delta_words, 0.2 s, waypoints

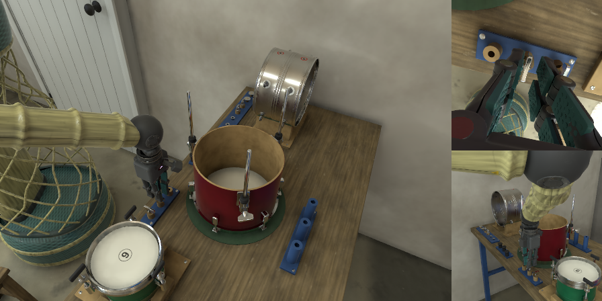R -188 715 549, -1 100 0, -47 0 -88, 18. Base. Camera 1556, 1 70 71, 100 -2 0

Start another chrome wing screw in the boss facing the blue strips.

R down 15 away 1 tipaway 0 B500500500
